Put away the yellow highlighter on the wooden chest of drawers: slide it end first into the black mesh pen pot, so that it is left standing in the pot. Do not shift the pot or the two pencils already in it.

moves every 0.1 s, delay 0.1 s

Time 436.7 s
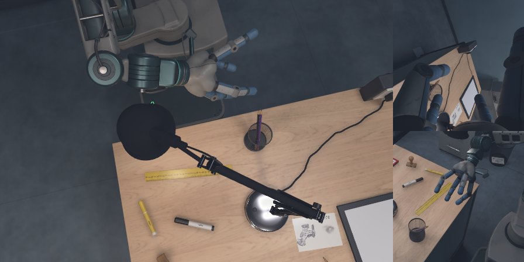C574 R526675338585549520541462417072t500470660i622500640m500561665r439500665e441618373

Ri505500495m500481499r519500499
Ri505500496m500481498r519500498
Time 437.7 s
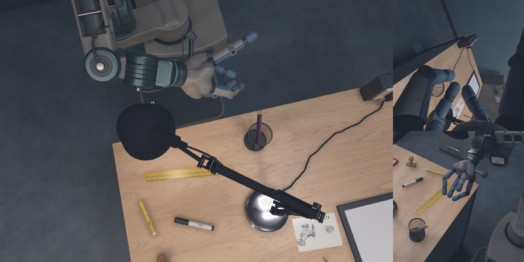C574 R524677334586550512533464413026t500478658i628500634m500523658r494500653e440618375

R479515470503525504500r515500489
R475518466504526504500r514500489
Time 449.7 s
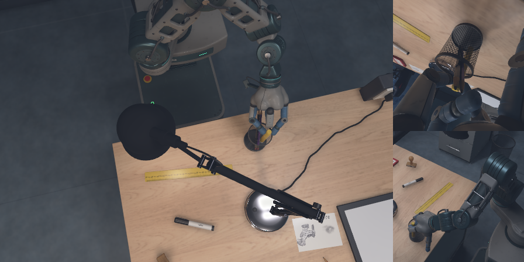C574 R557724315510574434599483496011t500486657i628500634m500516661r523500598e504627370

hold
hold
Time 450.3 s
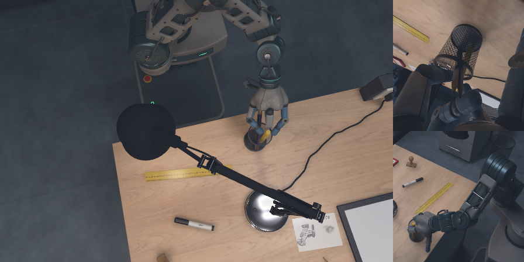C574 R557725315510575434599483496025t500477655i628500634m500520660r523500598e504628370

Rt500499502
Rt500501503m500502498
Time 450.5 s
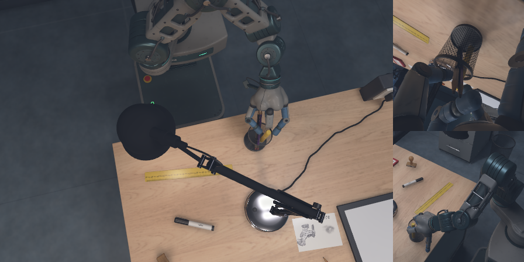C574 R557725315510575434599483496031t500474655i628500634m500523660r523500598e504628370

Rt500502502
hold
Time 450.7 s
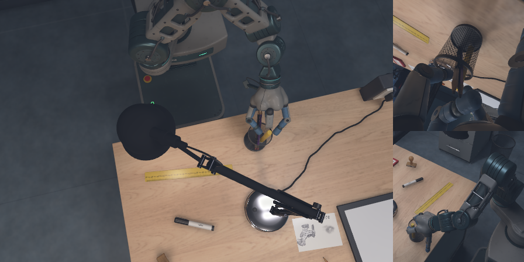C574 R557725315510575434599483496031t500475657i628500634m500525659r523500598e504628370

hold
Rm500500499
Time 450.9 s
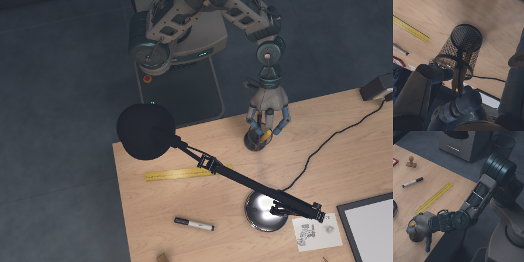C574 R557725315510575434599483496030t500475657i628500634m500524658r523500598e504628370

hold
hold
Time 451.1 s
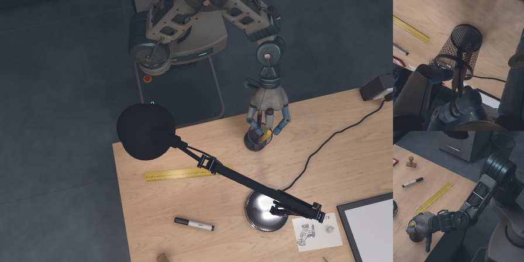C574 R557725315510575434599483496030t500475658i628500634m500524658r523500598e504628370

hold
R499496500
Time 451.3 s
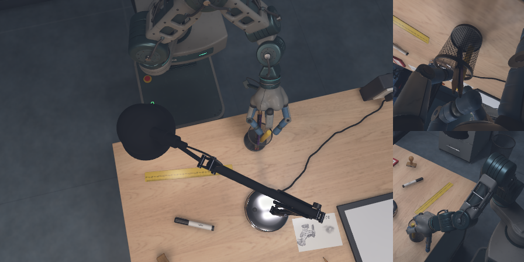C574 R557725315510575434599483496030t500475658i628500634m500524657r523500598e504628370

R499491500500499501500
R499483501
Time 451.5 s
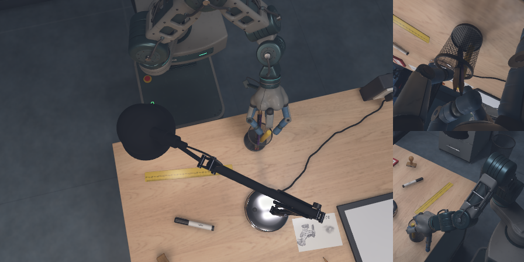C574 R557724315510575434599484497030t500475658i628500634m500524657r523500598e504627370

R500475503
R499469510
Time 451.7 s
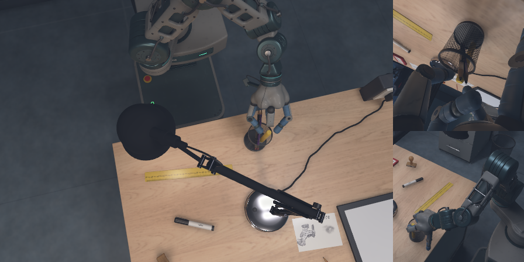C574 R557720315510575434599484497030t500475658i628500634m500524657r523500598e502626370

R498467516
R497470520
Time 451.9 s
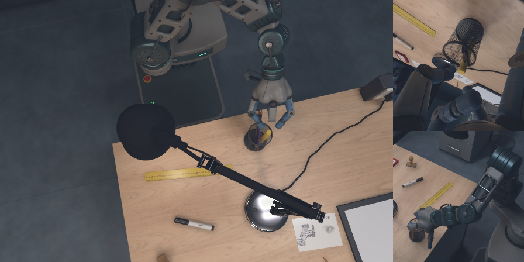C574 R556713317511575434599484498030t500475658i628500634m500524657r523500598e499623371

R497476522
R497484518
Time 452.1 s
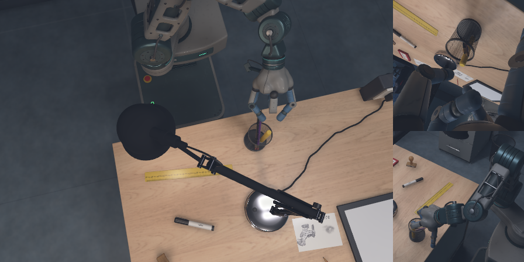C574 R556707322511575434599484498030t500475657i628500634m500524657r523500598e495621372

R498491512
hold
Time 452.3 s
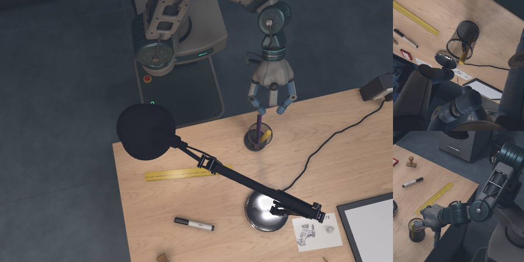C574 R555704326511575434599484498030t500475657i628500634m500524657r523500598e493620373

hold
R500500500
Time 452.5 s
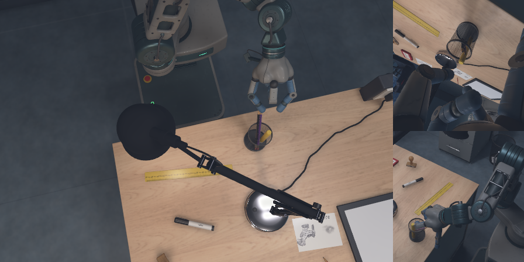C574 R555703326510575434599484498030t500475657i628500634m500524657r523500598e492619374

hold
hold
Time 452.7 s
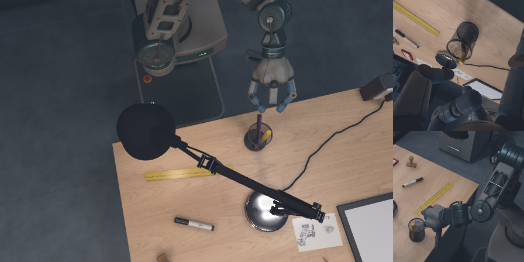C574 R555703326510575434599484497030t500475657i628500634m500524657r523500598e492619374

hold
hold
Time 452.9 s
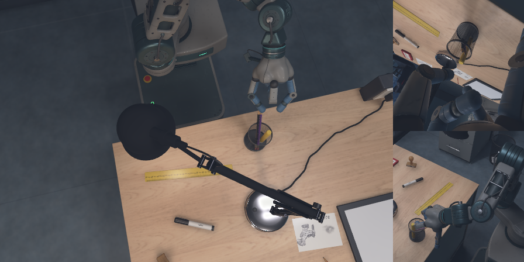C574 R555703326510575434599484497030t500475657i628500634m500524657r523500598e492619374

hold
hold
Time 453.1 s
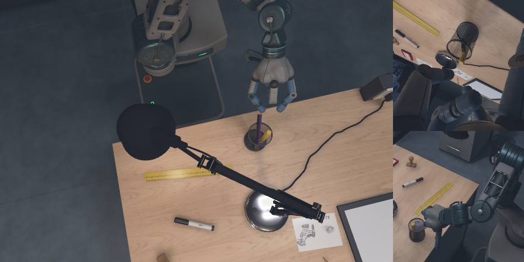C574 R555703326510575434599484497030t500475657i628500634m500524657r523500598e493619374

hold
